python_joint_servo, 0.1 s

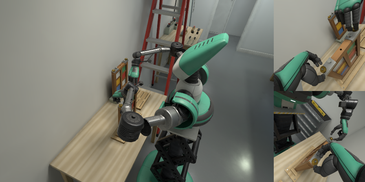R joints 104 53 -101 103 130 -69 -65, 403 -112 360, 0 1 -100, -30 95 0, 32, tips 15 23 125, 23 70 125, 6 70 125, -10 40 66, -22 39 59. L joints 125 61 -120 136 68 -59 65, 395 124 357, 0 0 -100, -95 31 0, 32, tips 15 -23 125, 23 -70 126, 6 -71 126, -10 -40 66, -22 -39 59. Torso joints 364. Base. Camera -33 886 1158, 30 -72 -62, -90 -43 5
right.servo_j([1.812, 0.931, -1.759, 1.806, 2.272, -1.205, -1.138])
right.gripper.move(0.032)
right.move_thumb(0.015, 0.023, 0.125)
right.move_index(0.023, 0.070, 0.125)
right.move_middle(0.006, 0.070, 0.125)
right.move_ring(-0.010, 0.040, 0.066)
right.move_little(-0.022, 0.039, 0.059)
left.servo_j([2.185, 1.064, -2.087, 2.375, 1.186, -1.031, 1.127])
left.gripper.move(0.032)
left.move_thumb(0.015, -0.023, 0.125)
left.move_index(0.023, -0.070, 0.126)
left.move_middle(0.006, -0.071, 0.126)
left.move_ring(-0.010, -0.040, 0.066)
left.move_little(-0.022, -0.039, 0.059)
torso.move(0.364)
base.move(0.000, 0.000, 0.000)

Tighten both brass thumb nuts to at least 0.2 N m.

right.servo_j([1.747, 0.781, -1.690, 1.636, 2.316, -1.491, -1.513])
right.gripper.move(0.033)
right.move_thumb(0.015, 0.022, 0.125)
right.move_middle(0.006, 0.070, 0.126)
left.servo_j([2.154, 0.889, -2.026, 2.367, 1.143, -1.340, 1.677])
left.move_ring(-0.010, -0.041, 0.066)
left.move_little(-0.021, -0.039, 0.059)
